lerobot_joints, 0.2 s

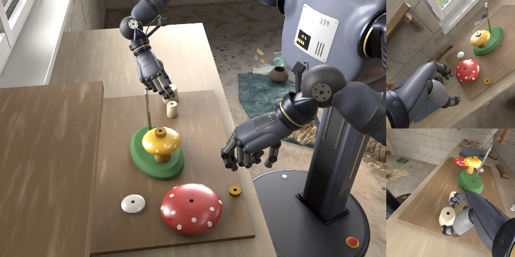R joints 88 74 -112 96 137 -64 -56, 395 -312 63, -43 20 -88, 42 91 0, 58, tips 15 10 124, 24 83 125, 6 84 125, -10 41 66, -21 39 60. L joints 65 66 -51 126 75 -75 26, 471 220 215, 0 0 -100, -86 50 0, 54, tips 15 -12 124, 23 -81 125, 6 -81 126, -10 -40 66, -21 -39 59. Torso joints 623. Base. Camera 859 674 793, -38 -67 -64, -87 50 -1
{"right_j1.pos": 88.2, "right_j2.pos": 74.3, "right_j3.pos": -112.1, "right_j4.pos": 95.5, "right_j5.pos": 137.2, "right_j6.pos": -63.6, "right_j7.pos": -56.1, "right_grip.pos": 61, "right_thumb_x.pos": 14.6, "right_thumb_y.pos": 10.0, "right_thumb_z.pos": 124.1, "right_index_x.pos": 23.7, "right_index_y.pos": 83.0, "right_index_z.pos": 125.2, "right_middle_x.pos": 6.2, "right_middle_y.pos": 83.7, "right_middle_z.pos": 125.4, "right_ring_x.pos": -10.0, "right_ring_y.pos": 40.7, "right_ring_z.pos": 65.8, "right_little_x.pos": -21.4, "right_little_y.pos": 38.8, "right_little_z.pos": 59.6, "left_j1.pos": 64.8, "left_j2.pos": 66.1, "left_j3.pos": -51.1, "left_j4.pos": 125.9, "left_j5.pos": 75.1, "left_j6.pos": -74.8, "left_j7.pos": 25.8, "left_grip.pos": 56, "left_thumb_x.pos": 15.1, "left_thumb_y.pos": -12.2, "left_thumb_z.pos": 124.0, "left_index_x.pos": 23.4, "left_index_y.pos": -81.2, "left_index_z.pos": 125.3, "left_middle_x.pos": 6.2, "left_middle_y.pos": -81.4, "left_middle_z.pos": 125.5, "left_ring_x.pos": -9.8, "left_ring_y.pos": -40.3, "left_ring_z.pos": 65.9, "left_little_x.pos": -21.1, "left_little_y.pos": -39.4, "left_little_z.pos": 59.2, "t1.pos": 623.3, "forward.pos": 0.0, "left.pos": 0.0, "turn_left.pos": 0.0}

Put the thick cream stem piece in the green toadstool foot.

{"right_j1.pos": 86.8, "right_j2.pos": 73.9, "right_j3.pos": -112.2, "right_j4.pos": 95.2, "right_j5.pos": 137.3, "right_j6.pos": -62.5, "right_j7.pos": -57.2, "right_grip.pos": 54, "right_thumb_x.pos": 15.6, "right_thumb_y.pos": 15.0, "right_thumb_z.pos": 124.1, "right_index_x.pos": 23.7, "right_index_y.pos": 81.0, "right_index_z.pos": 125.2, "right_middle_x.pos": 6.2, "right_middle_y.pos": 81.9, "right_middle_z.pos": 125.3, "right_ring_x.pos": -10.0, "right_ring_y.pos": 40.6, "right_ring_z.pos": 65.6, "right_little_x.pos": -21.2, "right_little_y.pos": 38.8, "right_little_z.pos": 59.7, "left_j1.pos": 64.8, "left_j2.pos": 66.1, "left_j3.pos": -51.1, "left_j4.pos": 125.9, "left_j5.pos": 75.1, "left_j6.pos": -74.8, "left_j7.pos": 25.8, "left_grip.pos": 57, "left_thumb_x.pos": 14.8, "left_thumb_y.pos": -11.9, "left_thumb_z.pos": 124.0, "left_index_x.pos": 23.4, "left_index_y.pos": -81.7, "left_index_z.pos": 125.3, "left_middle_x.pos": 5.6, "left_middle_y.pos": -82.1, "left_middle_z.pos": 125.5, "left_ring_x.pos": -9.9, "left_ring_y.pos": -40.5, "left_ring_z.pos": 65.2, "left_little_x.pos": -21.5, "left_little_y.pos": -39.4, "left_little_z.pos": 58.6, "t1.pos": 623.4, "forward.pos": 0.0, "left.pos": 0.0, "turn_left.pos": 0.0}
